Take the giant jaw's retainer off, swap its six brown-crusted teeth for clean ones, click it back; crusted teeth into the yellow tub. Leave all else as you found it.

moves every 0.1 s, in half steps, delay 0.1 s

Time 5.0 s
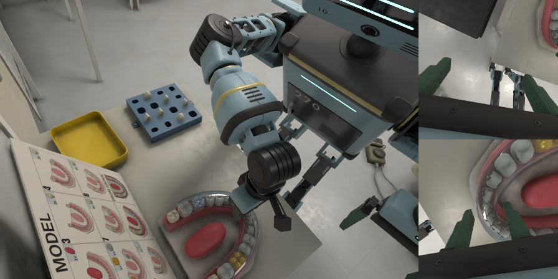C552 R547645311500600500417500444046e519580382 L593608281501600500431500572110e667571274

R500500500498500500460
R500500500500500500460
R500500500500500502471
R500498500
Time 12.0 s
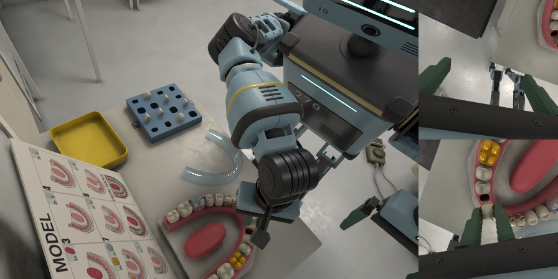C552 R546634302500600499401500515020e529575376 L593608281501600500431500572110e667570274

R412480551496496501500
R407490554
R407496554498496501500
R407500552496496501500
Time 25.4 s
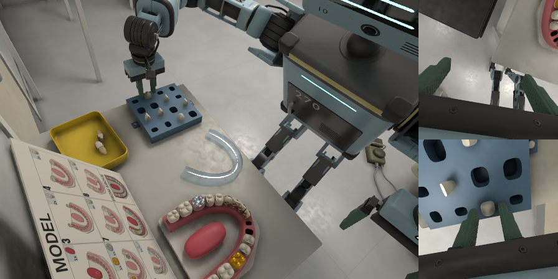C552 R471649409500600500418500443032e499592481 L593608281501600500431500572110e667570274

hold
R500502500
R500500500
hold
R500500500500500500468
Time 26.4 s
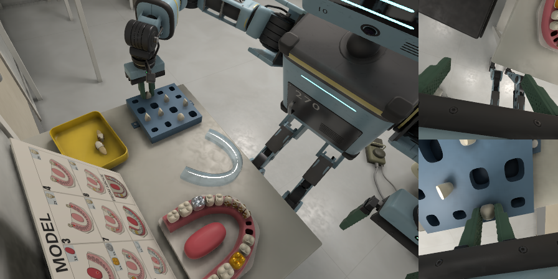C552 R471651409500600500418500443020e499593482 L593608281501600500431500572110e667570274

R500468500
R500448500
R503434495
R517436473500504498500
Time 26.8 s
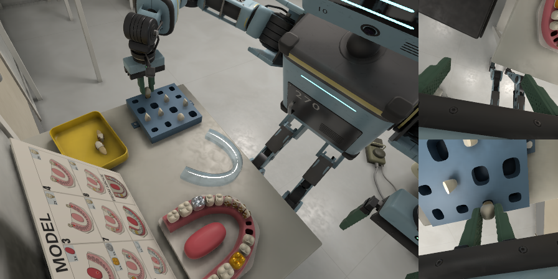C552 R471645409500600500418500443020e499592482 L593608281501600500431500572110e667570274

R535446447500510498500
R551460426500514500500
R559474415500514500500
R562484414500516500500e484466430
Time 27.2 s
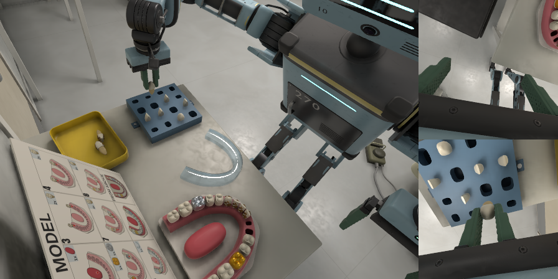C552 R478633399500600500414500449020e496586474 L593608281501600500431501572110e667570274

R562488412498518500500e487464425
R562490414498518500500e491466424
R562494412498518500500
R562496414500518500500
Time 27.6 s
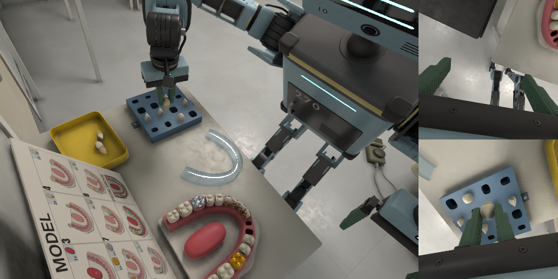C552 R492630380500600500408500460020e493578457 L593608281501600500431501572110e667570274

R562496412500518500500
R562498412498518500500e509476410
R562500414498520500500e515476409
R562500414498520500500e520482408
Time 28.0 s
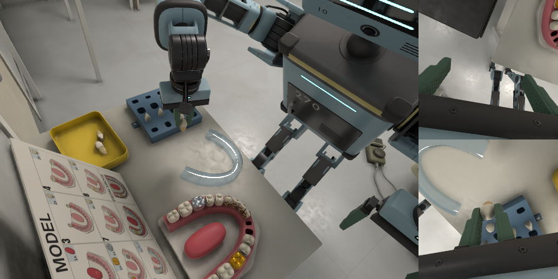C552 R506629361500600500404500474020e494573437 L593608281501600500431501572110e667571274

R562502414500518500500e526486408
R562502412500518500500e532490407
R562502412498520500500e536496408
R562504412498520500500e542498409
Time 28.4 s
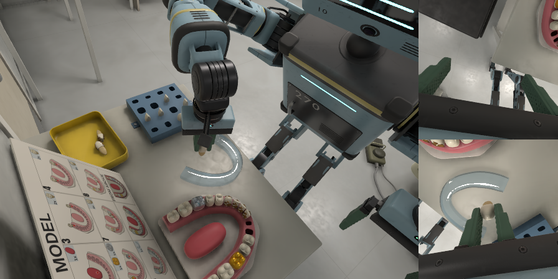C552 R519629342500600501401500488020e500570416 L593608281501600500431501572110e667571274

R562504414498518500500e548500413
R562506414500516500500e555504414
R562506414500516500500
R562508414500516500500
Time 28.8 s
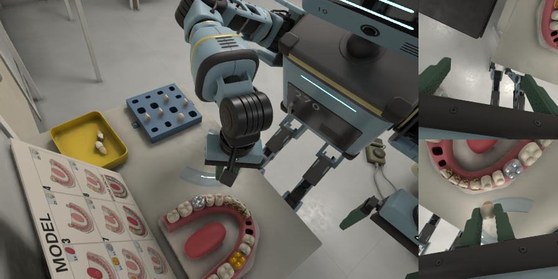C552 R533630323500600501400500503020e511570396 L593608281501600500431501572110e667571274

R559510415498514500500
R552514428498512500500
R540514444498510501500
R522508468
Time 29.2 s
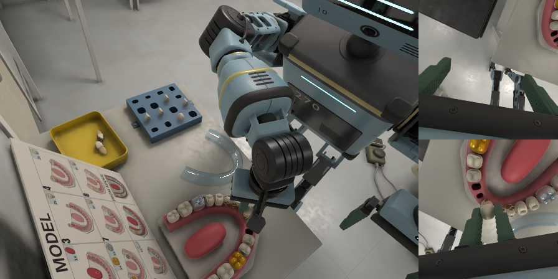C552 R546633305501600501401501514020e526575379 L593608281501600500431501572110e667571274

hold
R498500500500500500500
hold
hold
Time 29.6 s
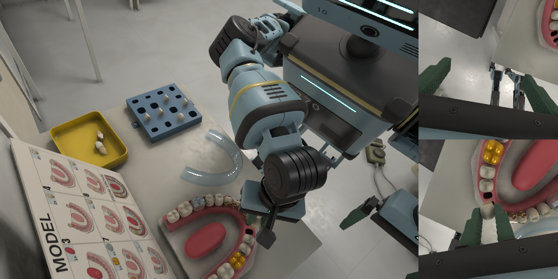C552 R549633301500600500401500516020e530576376 L593608281501600500431501572110e667571274

R500528498
R500552498
R500550500
R500536500
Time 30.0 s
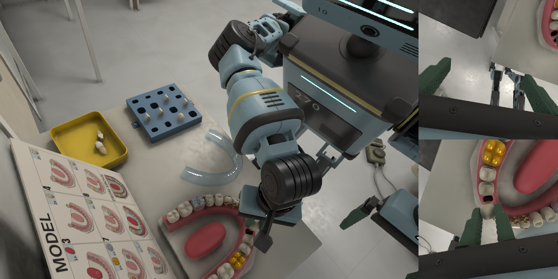C552 R549639300500600500401500516020e530579375 L593608281501600500431500572110e667571274

R500528500
R502526500
R500520500
R500516500
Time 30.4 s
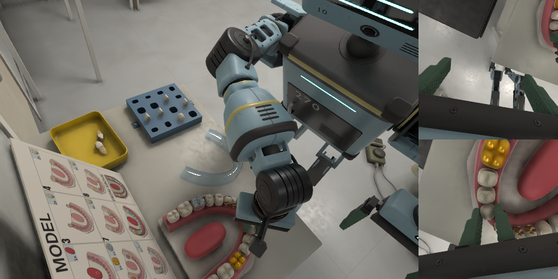C552 R549646300500600500401500516020e529582374 L593608281501600500431500572110e667571274

R500508500
hold
R500502500
hold
R500502500500500498512
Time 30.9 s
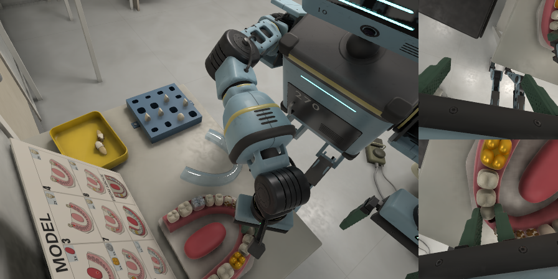C552 R549648300500600500401500516020e529583374 L593608281501600500431500572110e667571274

hold
R500502500500500500500
hold
R500496500
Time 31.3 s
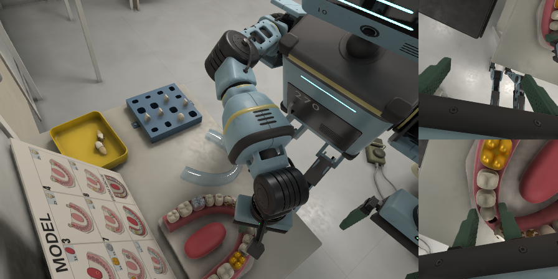C552 R549648300500600500401500516032e528584374 L593608281501600500431500572110e667571274

R500476500
R500456502500496500500
R498460510500480500500
R498476518500460500500e486482515
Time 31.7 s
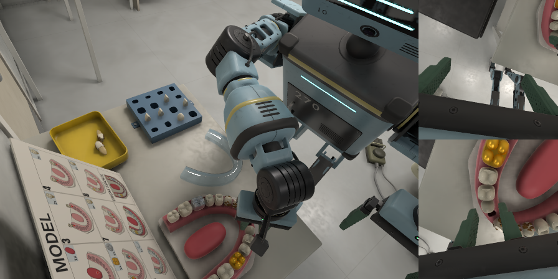C552 R549642301500600500401500513032e529581375 L593608281501600500431500572110e667571274

R496490526500448500500e479486518
R497496528500444500500
R498504526500446500500
R497512522500454500500
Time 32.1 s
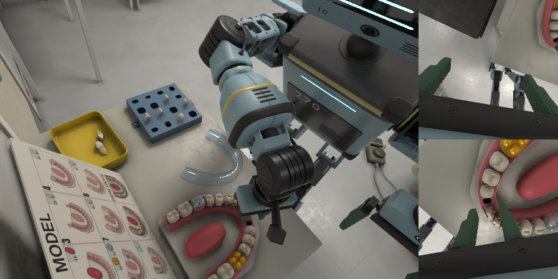C552 R549640306500600500404500474032e524578379 L593608281501600500431500572110e667571274

R499524514500474498500
R499532504
R500530500
R502520500500500500500
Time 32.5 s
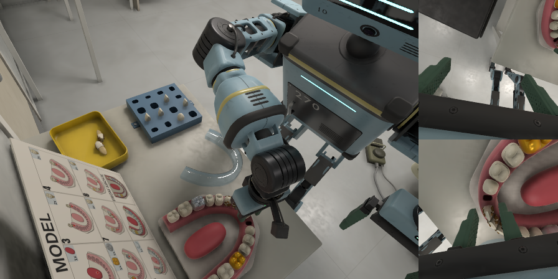C552 R548646309501600500409500458032e521581381 L593608281501600500431500572110e667571274

R502510500
R500504500
hold
hold
R500500500500500500468
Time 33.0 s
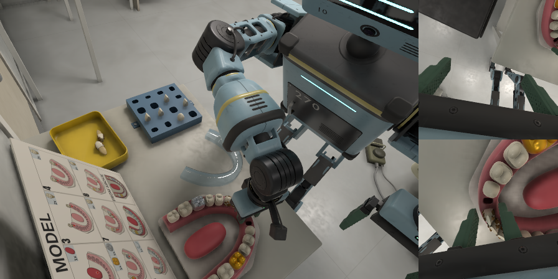C552 R548648309500600500409500458032e521582380 L593608281501600500431500572110e667571274

hold
hold
hold
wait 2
R500492500
